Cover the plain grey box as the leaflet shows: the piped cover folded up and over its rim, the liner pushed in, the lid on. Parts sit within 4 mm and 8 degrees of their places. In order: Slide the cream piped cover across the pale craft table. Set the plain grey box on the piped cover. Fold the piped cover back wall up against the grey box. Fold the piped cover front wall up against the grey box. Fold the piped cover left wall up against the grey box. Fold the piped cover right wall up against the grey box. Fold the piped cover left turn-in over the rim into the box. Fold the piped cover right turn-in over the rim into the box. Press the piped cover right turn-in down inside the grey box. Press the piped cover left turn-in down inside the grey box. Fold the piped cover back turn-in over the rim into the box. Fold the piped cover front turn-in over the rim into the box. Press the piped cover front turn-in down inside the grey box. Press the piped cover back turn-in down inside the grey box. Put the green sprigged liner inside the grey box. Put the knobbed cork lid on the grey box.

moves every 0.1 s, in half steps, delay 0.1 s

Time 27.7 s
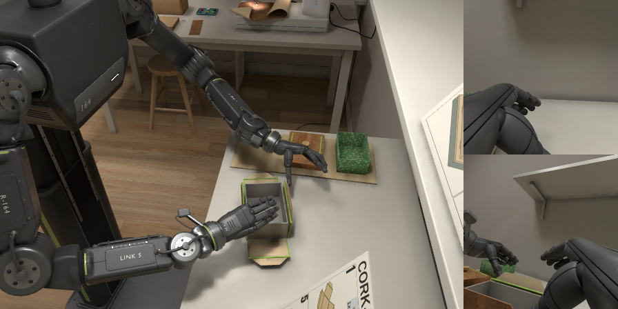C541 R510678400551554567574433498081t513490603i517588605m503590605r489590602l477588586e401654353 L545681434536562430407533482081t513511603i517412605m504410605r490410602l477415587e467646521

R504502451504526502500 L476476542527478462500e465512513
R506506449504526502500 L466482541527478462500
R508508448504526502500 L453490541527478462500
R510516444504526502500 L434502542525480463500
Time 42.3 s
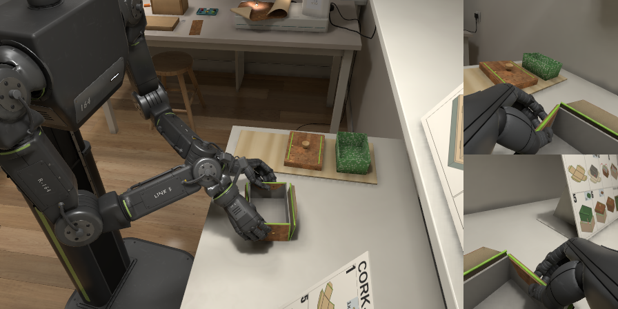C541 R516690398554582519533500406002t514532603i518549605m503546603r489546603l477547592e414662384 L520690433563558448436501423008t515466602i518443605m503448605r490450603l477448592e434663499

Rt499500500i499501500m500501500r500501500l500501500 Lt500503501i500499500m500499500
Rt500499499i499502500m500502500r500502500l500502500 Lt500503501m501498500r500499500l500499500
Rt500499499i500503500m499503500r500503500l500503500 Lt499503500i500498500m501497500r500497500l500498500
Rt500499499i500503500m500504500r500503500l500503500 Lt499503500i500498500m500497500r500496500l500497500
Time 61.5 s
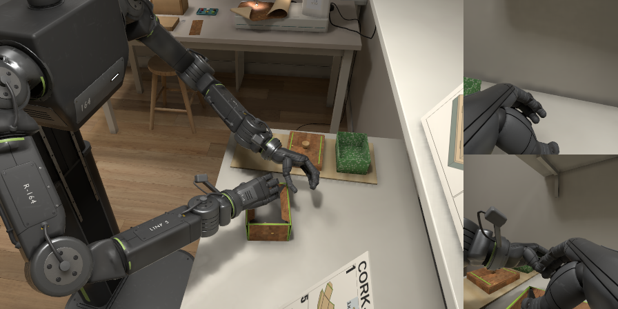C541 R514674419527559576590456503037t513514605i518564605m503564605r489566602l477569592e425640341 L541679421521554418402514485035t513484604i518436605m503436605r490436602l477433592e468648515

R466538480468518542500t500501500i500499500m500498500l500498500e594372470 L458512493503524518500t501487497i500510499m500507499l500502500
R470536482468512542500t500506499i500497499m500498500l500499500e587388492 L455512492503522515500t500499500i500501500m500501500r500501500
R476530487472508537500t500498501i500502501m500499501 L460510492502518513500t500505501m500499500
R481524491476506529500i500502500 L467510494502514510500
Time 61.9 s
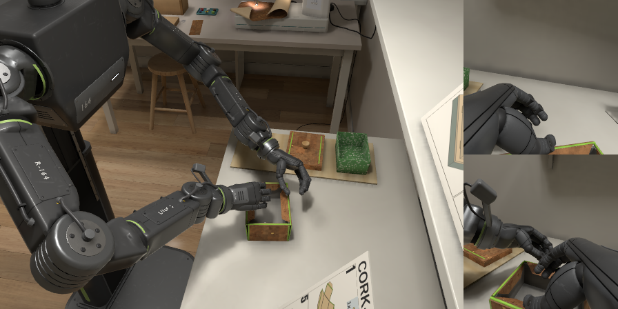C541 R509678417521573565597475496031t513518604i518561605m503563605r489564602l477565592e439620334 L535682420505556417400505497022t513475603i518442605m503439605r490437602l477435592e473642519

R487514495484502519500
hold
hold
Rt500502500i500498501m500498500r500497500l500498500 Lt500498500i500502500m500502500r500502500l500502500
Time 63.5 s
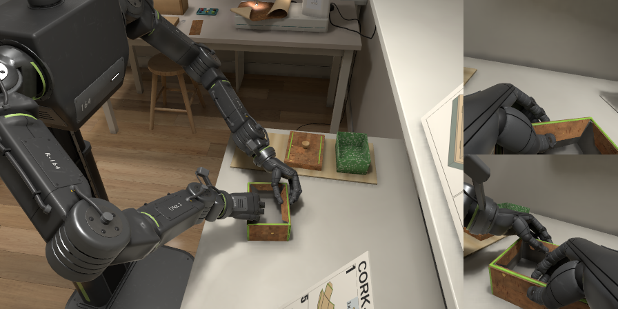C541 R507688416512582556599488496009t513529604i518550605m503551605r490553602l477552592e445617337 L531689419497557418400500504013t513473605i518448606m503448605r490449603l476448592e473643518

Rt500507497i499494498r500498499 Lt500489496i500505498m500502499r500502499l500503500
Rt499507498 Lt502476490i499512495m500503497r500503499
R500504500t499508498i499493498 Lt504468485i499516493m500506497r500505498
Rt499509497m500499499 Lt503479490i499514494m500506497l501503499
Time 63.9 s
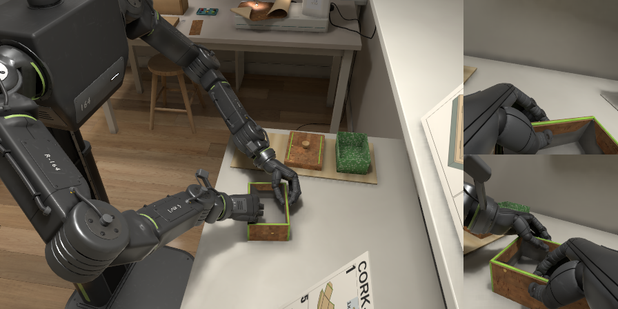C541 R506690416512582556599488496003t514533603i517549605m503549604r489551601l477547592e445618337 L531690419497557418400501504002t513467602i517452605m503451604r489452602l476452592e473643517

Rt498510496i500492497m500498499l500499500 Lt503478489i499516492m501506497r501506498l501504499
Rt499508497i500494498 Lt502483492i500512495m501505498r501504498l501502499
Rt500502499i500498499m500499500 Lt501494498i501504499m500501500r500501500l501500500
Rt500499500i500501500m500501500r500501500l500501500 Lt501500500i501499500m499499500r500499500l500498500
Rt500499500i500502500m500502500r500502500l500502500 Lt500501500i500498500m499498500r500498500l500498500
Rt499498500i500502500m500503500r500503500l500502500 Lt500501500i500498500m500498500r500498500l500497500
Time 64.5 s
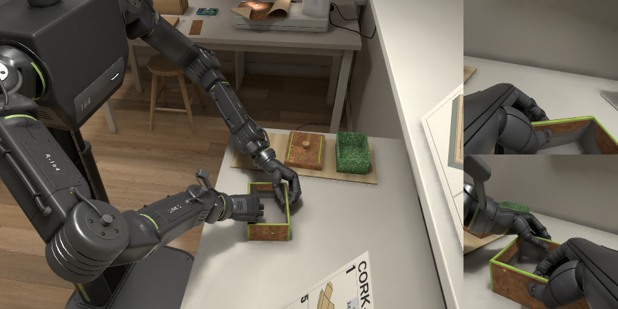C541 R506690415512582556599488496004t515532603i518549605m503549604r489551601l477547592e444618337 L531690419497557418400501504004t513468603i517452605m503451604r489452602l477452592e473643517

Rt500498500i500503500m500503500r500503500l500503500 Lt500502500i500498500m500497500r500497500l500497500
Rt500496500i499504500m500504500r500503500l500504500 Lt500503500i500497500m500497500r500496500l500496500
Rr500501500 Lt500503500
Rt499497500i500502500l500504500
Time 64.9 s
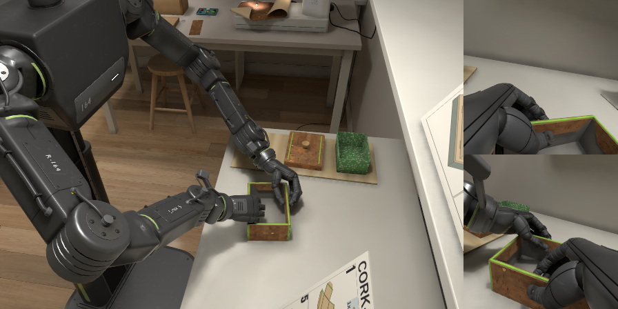C541 R507690415512582556599488496010t515529603i517553605m503553604r489554601l477551592e444618337 L531690419497557418400500504009t513470603i517449605m503448604r490448602l477448592e473643517

Rt499497501m500501501r500500501l500506500 Lt500503500i500498500m500498500r500497500l500495500
R498494501t499494501i501503500m500503501r500503501l500507500 L497494500t500505501i500496500m500497501r500496500l500494500
R498478501t499491501i500507501m500507501r500507501l500509500e509478496 L496478501t500510501i500492500m500492501r500492500l500491500
R500458500 L496462501
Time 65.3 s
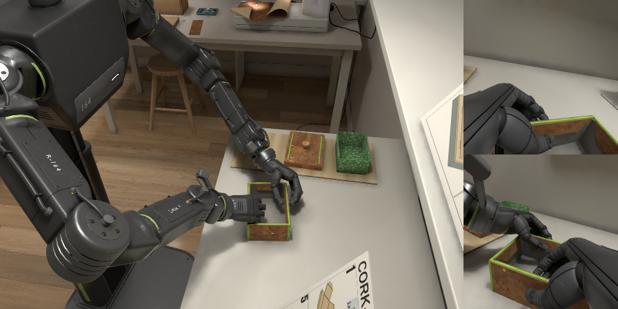C541 R507690416512582556599488496018t514525604i517555605m503555605r489556602l477558592e445618337 L531690419497557418400500504016t513474603i517446605m503445604r490444602l477443592e473643517

R500448500t499495500i500504500 L496452501m501495500
R497448500 L498452501t500503500e524472517
R498462501 L498466501
hold
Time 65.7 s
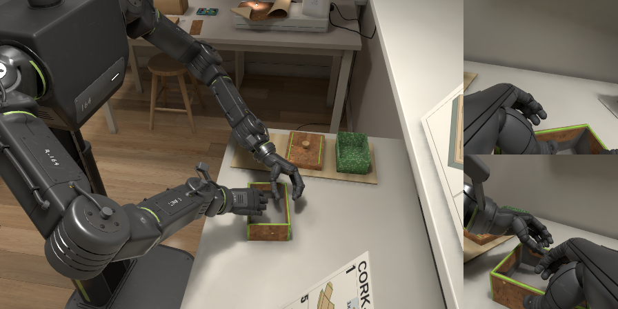C541 R507684416513582556599487496031t513518604i517561605m503561605r489561603l477564592e446613336 L531685419497557418400501503030t513481604i517439605m503439605r489438602l477437592e475640520

hold
L497496500
hold
hold
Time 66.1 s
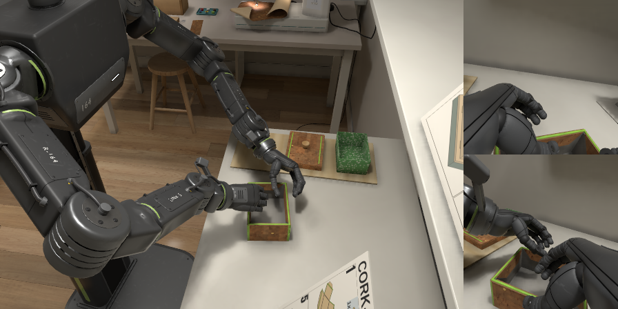C541 R507681416512582556599488496031t513517604i518561605m503561605r489562603l477564592e447611335 L531682419497557418400500504031t513483604i517439605m504438605r489438602l477437592e476639521

hold
R497498500
Re504498499 Le507504503
Re505500497 L498496501e511508505
Re507504495 Le513514508
R500496500e507506493 Le515518511
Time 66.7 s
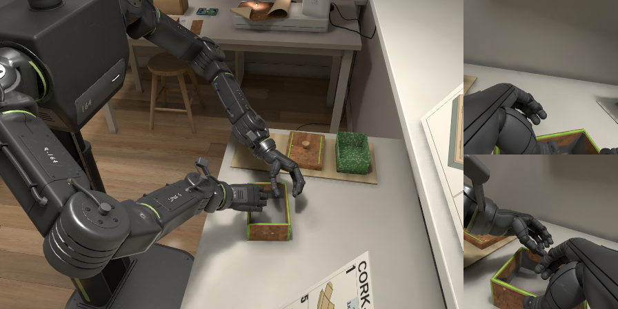C541 R507681416512582556599488496031t513517604i518561605m503561605r489562603l477564592e447611335 L531682419497557418400500504031t513483604i517439605m504438605r489438602l477437592e476639521

Re506508491 Le518524512
Re506508491 L497498500e518526512
Re506510491 Le518526512
Re504510492 Le517526510
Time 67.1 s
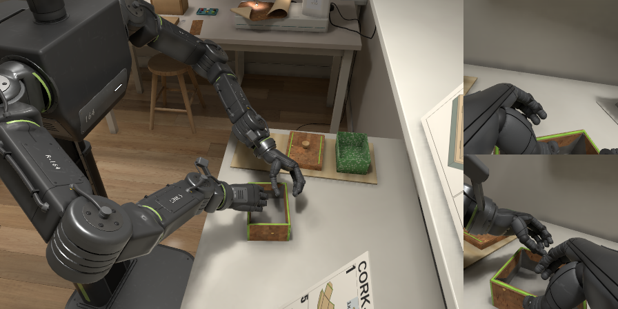C541 R507681416513582556599488496031t513517604i518561605m503561605r489562603l477564592e448612334 L531682419497557418400500503031t513483604i517439605m504438605r489438602l477437592e479643523

R497500500e504510495 L497500500e516526508
R497500500e504508495 Le515522507
Re502506496 Le512520506
R498500501
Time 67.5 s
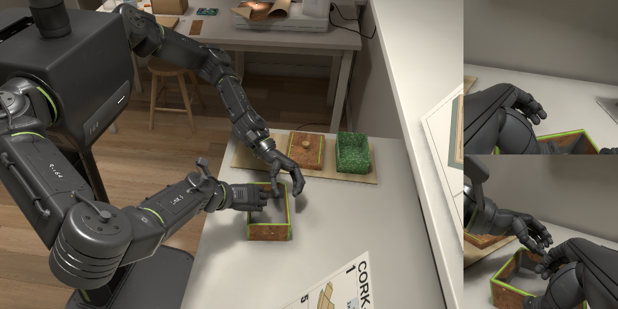C541 R507681415512582556599488496031t513517604i518561605m503561605r489562603l477564592e448613332 L531682419497557418400500503031t513483604i517439605m504438605r489438602l477437592e481647525

hold
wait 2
R497500500
Lt500503501i500496500m500499500
Lt499515501i500482499m500490500r500496500l500499500
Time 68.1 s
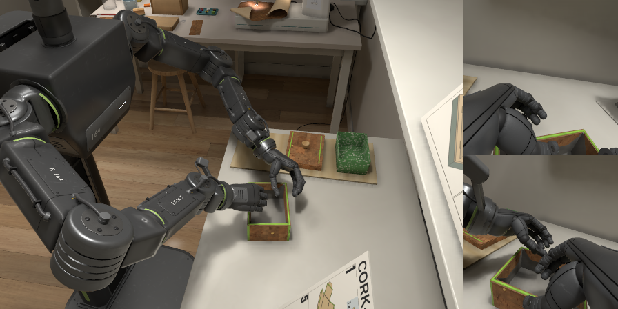C541 R507681416512582556599488496031t513517604i518561605m503561605r489562603l477564592e448614332 L530682419497557418400500504031t513483604i517439605m504438605r489438602l477437592e482648526

Lt498531497i500469495m499476498r500485500l499489499
Lt500540488i500463490m500463492r500468495l498479495
Lt499533485i500470486m500466488r500462488l498470487
Lt500519487i500482489r500471488l497471481
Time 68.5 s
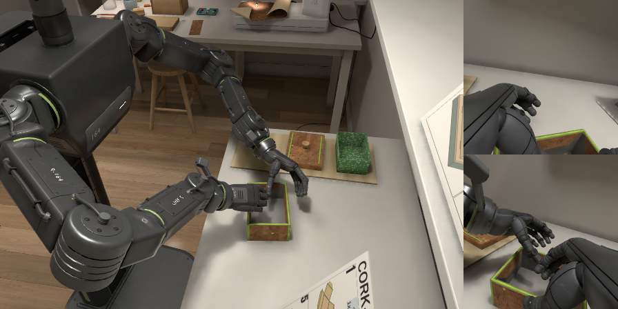C541 R507681416512582556599488496031t513517604i518561605m503561605r489562603l477564592e448614332 L530682419497557418400500504081t512512602i517408601m503415603r489422602l476425591e482648525

Lt501508493m500487492r500484492l499481484
Lr500491495l500490490
Rr500501500 Lt501500499i501500500m500498499r500498499l501498497
R498494494497502495500t500494500i500506500m500506500r500506500l500506500 L514496512507502500500t500494505i500506505m500507506r500505504l502505506
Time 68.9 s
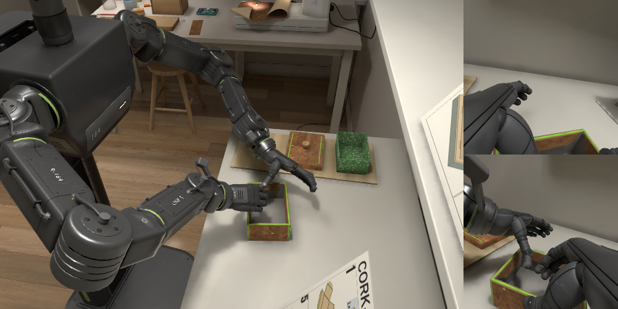C541 R507681415512582556599488496031t513517604i518561605m503561605r489562603l477564592e448614332 L530682419497557418400500504081t513531590i518391590m503390591r489391590l474396571e482648525

R499486481492504489500t500488500i500512500m500512500r500512500l500511500 L536492531519506499500t500489508i500511509m500511509r500510507l502508509
R499476467485506482500t500484500i500516500m500516500r500515500l500512499 L561486552529510497500t500492507i500501501m500501500r500505503l501503503
R500470458480506475500t500482500i500517500m500517500r500517499l500511496 L580482568538514495500t500490506i500505502m500502500r500504503l501502502
R500466451477506470500t500483499i500515499m500517500r500517499l500510496 L594478581543514495500t500502499i500504503m500504503r500503502l500502502
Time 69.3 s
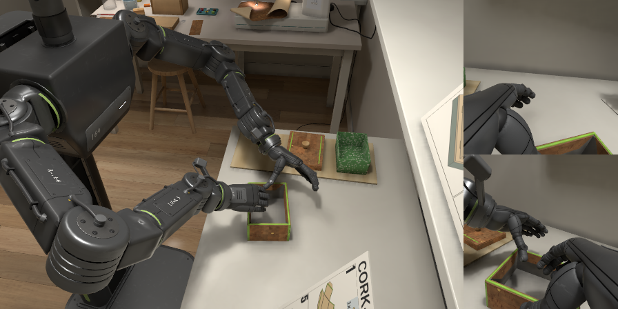C541 R507679413517583553598483495053t512507605i518573605m503573606r489573603l477575592e447614331 L535681422495563423400501506081t513523596i518398596m503398598r489398595l476402578e485643527

R499464450474506467500i500510499l499510495 L601474588545514495500t500502498i500504503m500504503
R500464448473506465500i500505499e472492478 L604472593541512496500t500501499i500503502m500503503
R502466450475506464500l500503498 L607472596537508496500t500497502i500502501m500501500
R501470453475504464500 L607474596529506497500t500489505i500508504m500504502
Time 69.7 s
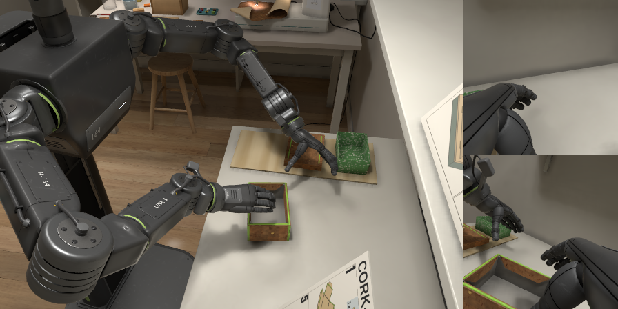C541 R508674405533585541594466495081t512490604i518589604m503589606r489590602l477585587e442612327 L550679436492579440401501514081t513522597i518401598m503400599r489401596l476404580e492627528

R502470454476502466500l499503498 L605476597522504497500t500501500i500500501m500501500
R501474456476502466500 L603478598515502497500t500497501i500501500m500501500
R502474457477500464500e472506485 L603478598510500498500t500504499i500497498m500499500
R502476457477500464500 L599482596t500502499m500499500
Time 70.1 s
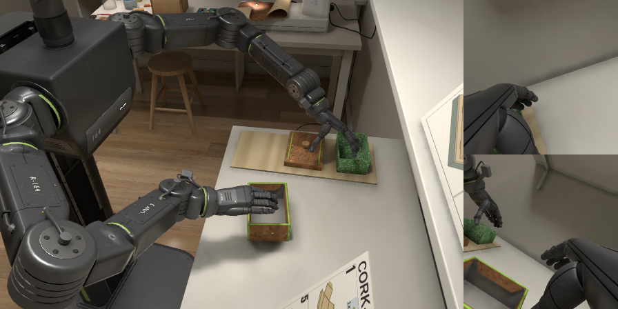C541 R509669397550582528586448500081t512490603i518589604m503590606r489590602l477585587e437613323 L567676452491587451401500517081t513518599i518404600m503402600r489401596l476404580e495619527

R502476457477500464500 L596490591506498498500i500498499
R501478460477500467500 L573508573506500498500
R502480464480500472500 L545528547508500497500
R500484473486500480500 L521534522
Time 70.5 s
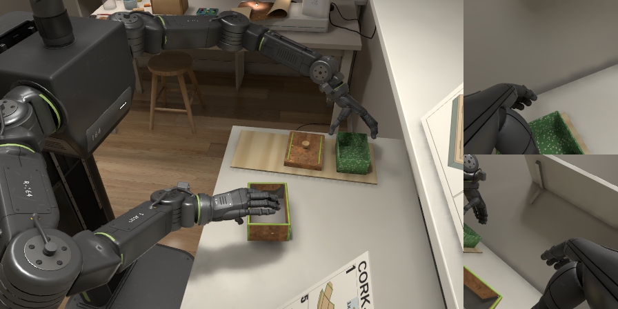C541 R510665390565574519574433507081t512490603i518589604m503590606r489590602l477585587e432614321 L583674466491588454401499517081t513519598i518402599m503401600r489401596l476404580e497621522

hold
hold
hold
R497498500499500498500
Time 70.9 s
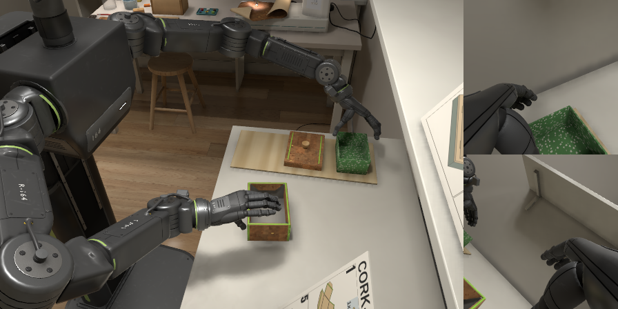C541 R511663387571569514568428511081t512490603i518589604m503590606r489590602l477585587e430615320 L586679469492590456401500517081t513519598i518402599m503401600r489401596l476404580e498623519

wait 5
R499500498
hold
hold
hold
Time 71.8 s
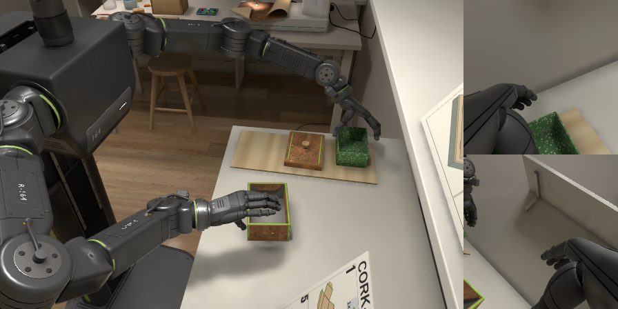C541 R511663386571569514568428512081t512490603i518589604m503590606r489590602l477585587e430615320 L586679469493590456401500517081t513519598i518402599m503401600r489401596l476404580e498623519

L500506524500502500500
L505514545t500498501i500502501m500502501r500502501l500502502
L506528550t500497501i500501500m500501500r500503502
L504540537502502499500t500493503i500502501m500502501r500502502
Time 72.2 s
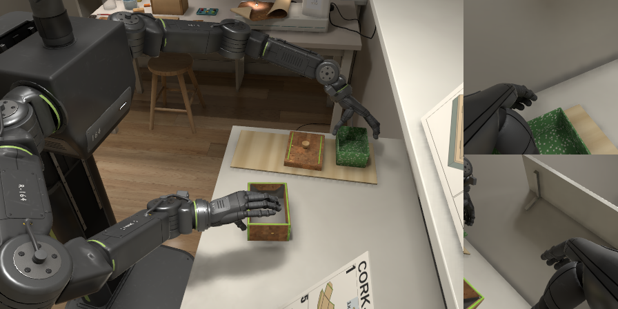C541 R511663386571569514568428512081t512490603i518589604m503590606r489590602l477585587e430615320 L586680473492590457402500518081t513519599i518403599m503402600r489402597l476405581e497624519

L499548520t500499500i500498499m500499500
L497546510t500499501i500500501m500501500
L498534504t500495502i500503502m500502501
Lt500502500i500501501m500501501
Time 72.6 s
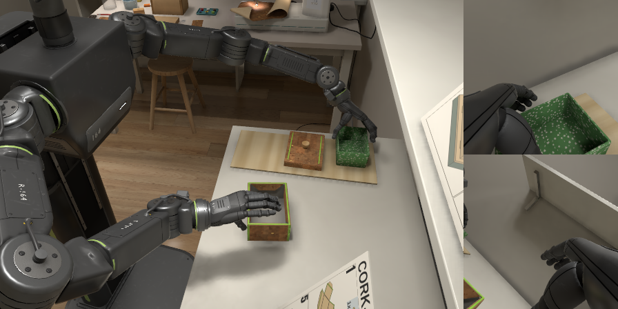C541 R511663386571569514568428512081t512490603i518589604m503590606r489590602l477585587e430615320 L587687477492590457402500519081t513516600i518403599m503403601r489403599l476406581e497629517

Lt500501500i500501500
Lt500501500i500502502m500501502r500504502l500505504
Lt500496503i500504503m500505503r500506503
Li500506504m500506503
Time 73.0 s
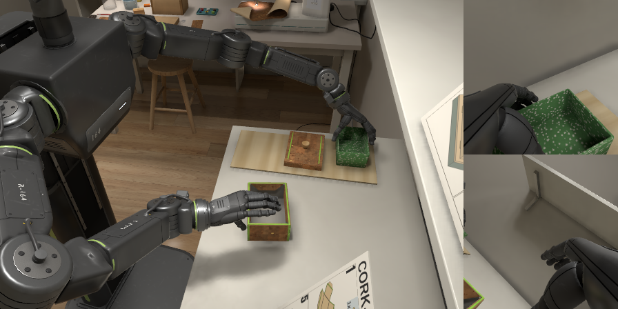C541 R511663386571569514568428512081t512490603i518589604m503590606r489590602l477585587e430615320 L587689477492590457402500519081t513515601i518405601m503404603r490405600l477407583e497630515

Lt500495502i500508503m500506502r500505502
Lt500498500i500506502m500505501r500505501
Li500499500m500505501
Lt500499500m500506500r500505500
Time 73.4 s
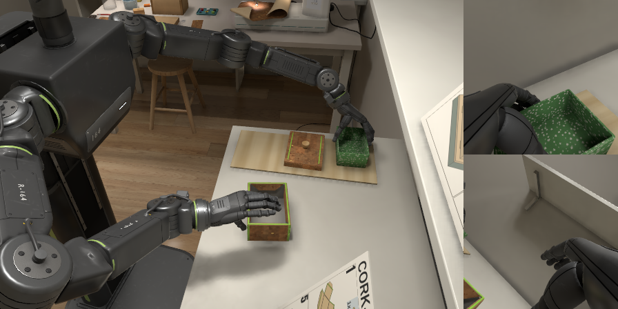C541 R511663386571569514568428512081t512490603i518589604m503590606r489590602l477585587e430615320 L587689477492590457402500518081t513513602i518411604m504412605r490412602l477409584e497630515

Lt500501500m500505500r500505500
Lt500498501i500502501m500499500r500503500
Lt500492502i500505501m500499500r500501500
Lt500487503i500506502m500501500
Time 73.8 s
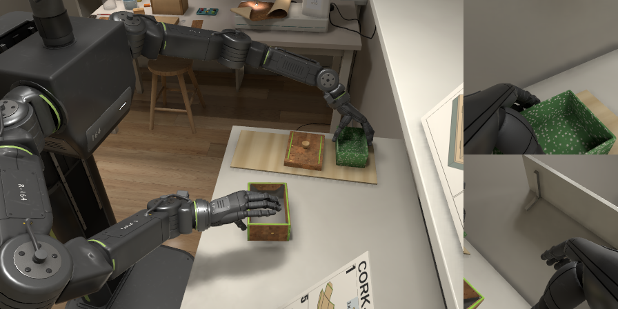C541 R511663386571569514568428512081t512490603i518589604m503590606r489590602l477585587e430615320 L587689477492590457402500519081t513514602i518411604m504414605r490415602l477410584e497630515

Lt499491502r500503501l500502502
Lt499491502i500506502m500505500r500504501l500503502
Li500507502
L494500499l499503502
Li500505501
Lt500488503i500508501m500508500
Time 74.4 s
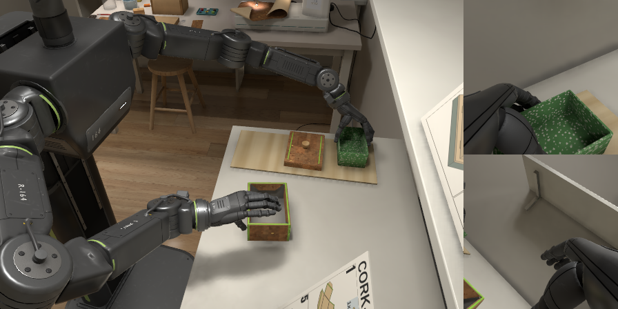C541 R511663386571569514568428512081t512490603i518589604m503590606r489590602l477585587e430615320 L587689477492590457402501519081t513509603i518414605m504416605r490416602l477411585e497630515

Li500508501
L497494500
L497470500
L494444495r500502500e502464523
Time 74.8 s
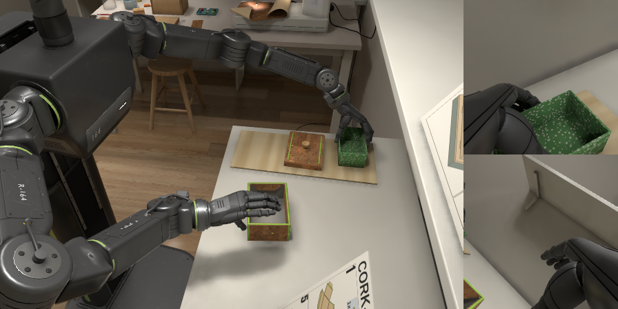C541 R511663386571569514568428512081t512490603i518589604m503590606r489590602l477585587e430615320 L587689477492590457402500519076t513507604i518418606m504418605r490417603l477412586e497630516

L475428478501502502500r500500499l500502501
L450428457
L426444432501502504500i500505501m500506501r500501500l500499499
L409460415500504507500
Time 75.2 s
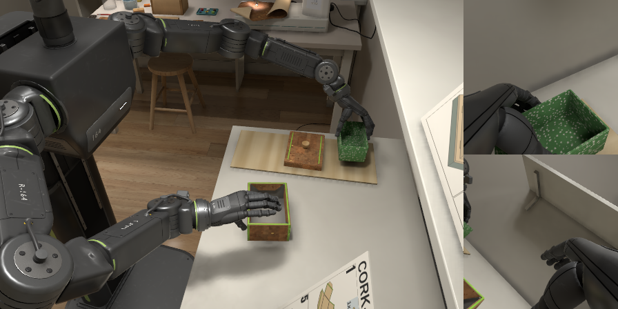C541 R511663386571569514568428512081t512490603i518589604m503590606r489590602l477585587e430615320 L585680474492590458402500519073t513505605i518418606m504419605r490418602l477414587e497623522

L399470405i500505500r500502500l500497498
L394476401500506507500
L391478401500504507500t500492502r500501500l500498499e496476512
L391480401r500502500e504476499
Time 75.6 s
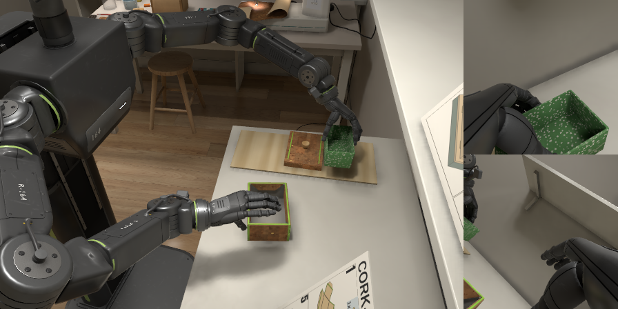C541 R511663386571569514568428512081t512490603i518589604m503590606r489590602l477585587e430615320 L572675463489590459402497520071t513504605i518420606m504421606r490420602l477412585e494617528

L391480401499500506500e507482493
L391482401e508496487
L389484402500496503500e511506480
L388484403498494501500e515510470
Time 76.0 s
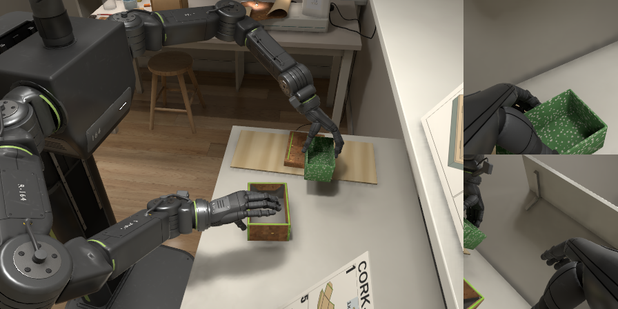C541 R511663386571569514568428512081t512490603i518589604m503590606r489590602l477585587e430615320 L554672445486590459402494521070t513503605i518420605m504421606r490421602l477410584e495614529

L387486406498488497500i500504501r500502500
L387488406498486494500
L387490408499482491500
L392490412499480491500
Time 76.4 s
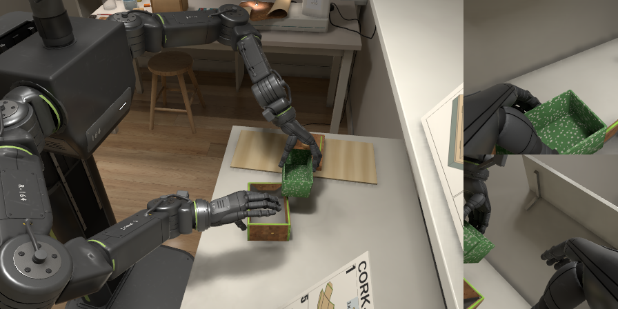C541 R511663386571569514568428512081t512490603i518589604m503590606r489590602l477585587e430615320 L536670430489590459401495515069t513503605i518421606m504422606r490422602l477410584e497617524

L407492426497482492500e523526425
L425492442498486494500e520516437
L451496466r500502501
L473496482
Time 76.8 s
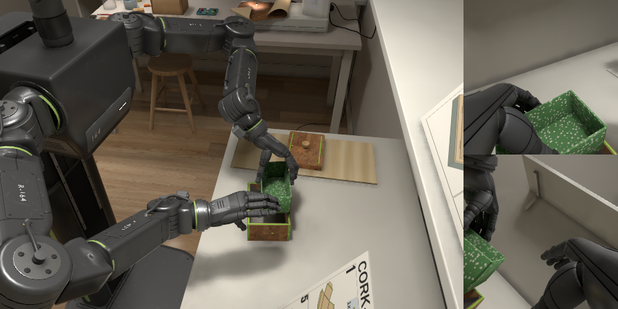C541 R511663386571569514568428512081t512490603i518589604m503590606r489590602l477585587e430615320 L522669417497590457400499506068t513503606i518421606m504422606r490422602l477410584e501621513

hold
hold
Lr500500499
hold
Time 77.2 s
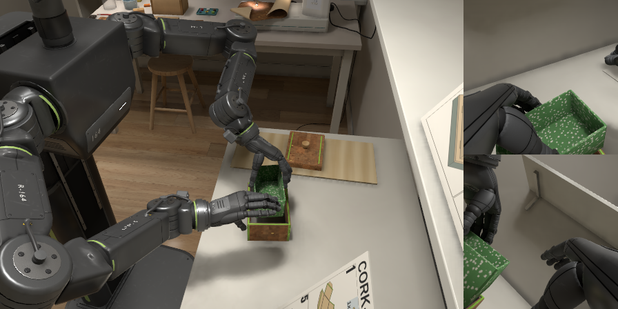C541 R511663386571569514568428512081t512490603i518589604m503590606r489590602l477585587e430615320 L519669415499590457400500504068t513502606i518422606m504422606r490423603l477410584e501622510

Lr500501500
L501498502509502499500r500502501
L501498502520506498500e512472475
L501500502528508498500r500501500e516452464
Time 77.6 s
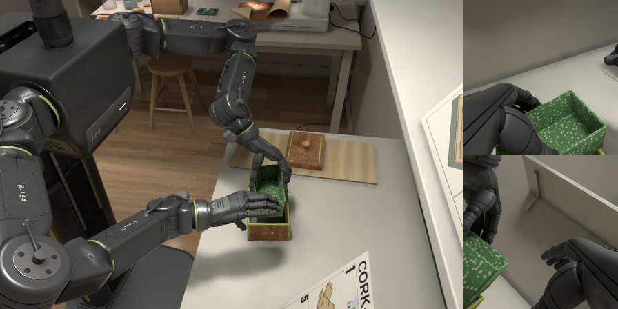C541 R511663386571569514568428512081t512490603i518589604m503590606r489590602l477585587e430615320 L519669415498591458400500504067t513502606i518422606m504423606r490423602l477410584e502621510

L501502502530508498500e517444459
L501510502523506498500e514448464
L501520502516504498500e510460469
L498526497e507472468
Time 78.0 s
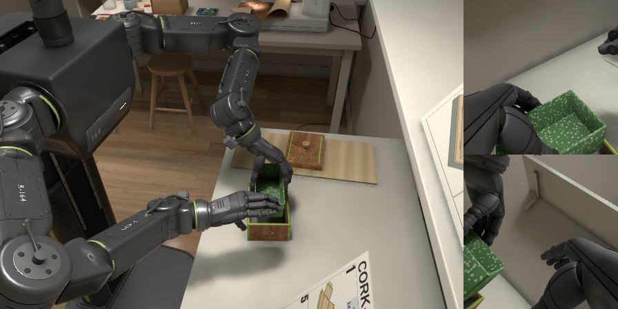C541 R511663386571569514568428512081t512490603i518589604m503590606r489590602l477585587e430615320 L519670415498595470400500508067t513502606i518422606m504423606r490423602l477410584e504614504

L498524494e505486472
L498518490498500501500e503494480
L499512488494500502500
L498512497486500500500m500503499
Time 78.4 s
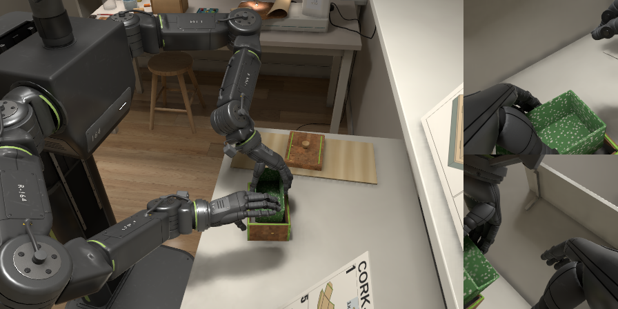C541 R511663386571569514568428512081t512490603i518589604m503590606r489590602l477585587e430615320 L519674414498597475400500509067t513502606i518422606m504423606r490423602l477410584e505611500

L497516507478500501500
L498520514476500500500r500501500
L498524514478500501500e488540538
L498528511e488542525
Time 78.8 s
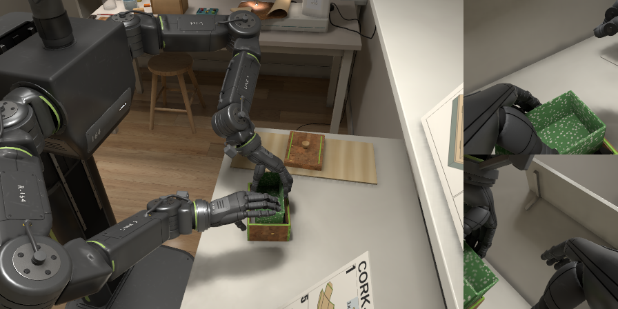C541 R511663386571569514568428512081t512490603i518589604m503590606r489590602l477585587e429615320 L519676414498594466400501509067t513502606i518422606m504423605r490423602l477410584e504614504

L499534508t499495500m500502500e492534513
L499526506t500498500i500501500m500501500
Lt500501500i500499500m500499500r500499500
Lt500502500i500498500m500498500r500498500l500499499
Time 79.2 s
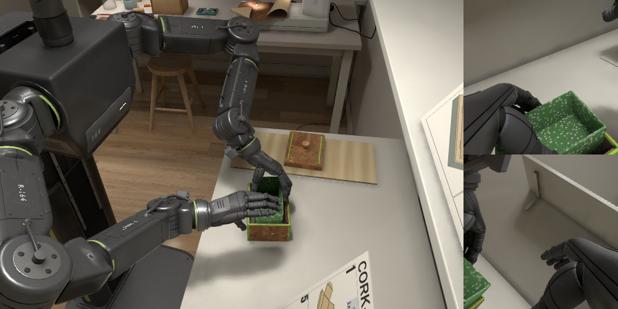C541 R511663386571569514568428512081t512490603i518589604m503590606r489590602l477585587e430615320 L519681415497592461400501509066t513501606i518422606m504423605r490423602l477410584e503619507

Lt500502500i500497500m500498500r500497500l500497498
Lt500502499i500497500m500497500r500497500
Lt500506498i500494499m500493500r500493500l500495496
Lt500510496i500490497m500486498r500488498l500495496
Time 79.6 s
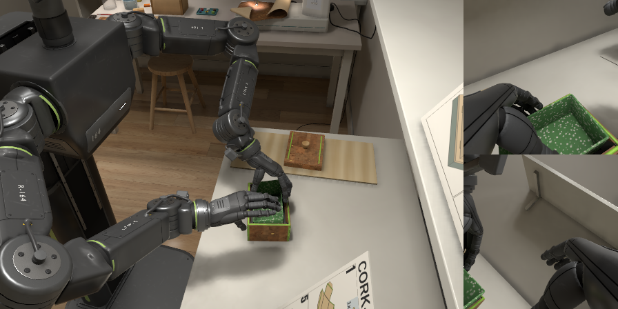C541 R511663386571569514568428512081t512490603i518589604m503590606r489590602l477585587e430615320 L519682415497592461400501509072t513504605i518419606m504420606r490421602l477407583e503620507

Li500491497r500488498
Lt500504498l500498499
Lt500502499m500498499l500501501
Li500499499l500503502
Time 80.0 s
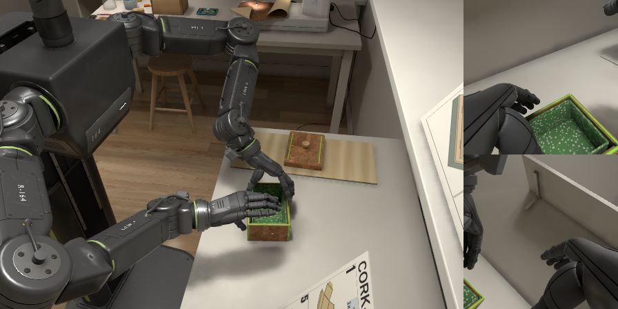C541 R511663386571569514568428512081t512490603i518589604m503590606r489590602l477585587e430615320 L519682415497592461400501509081t513513602i518409603m503408604r490408601l477403579e503620507

Ll500504503
Ll500504503
hold
hold
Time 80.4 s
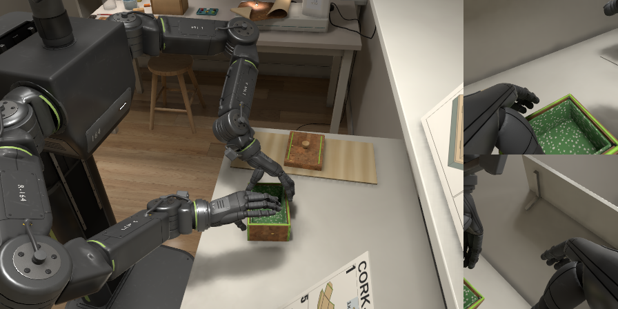C541 R511663386571569514568428512081t512490603i518589604m503590606r489590602l477585587e430615320 L519682415497592461400501509081t513514601i518408602m503407603r489407600l477408583e503620507

hold
hold
hold
L498468501
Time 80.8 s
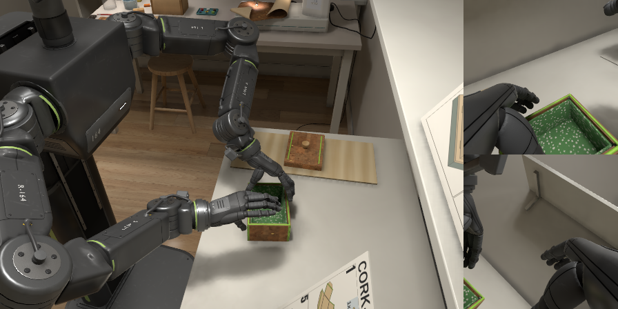C541 R511663386571569514568428512081t512490603i518589604m503590606r489590602l477585587e430615320 L519682415497592461400501509081t513514601i518408602m503407603r489407600l477409583e503620507

R501498504 L502440506497498500500
R511500522500502500500e529500514 L511428529491494494500
R521502544e555502530 L523440557485490489500
R532502566498502501500 L538468586477488482500
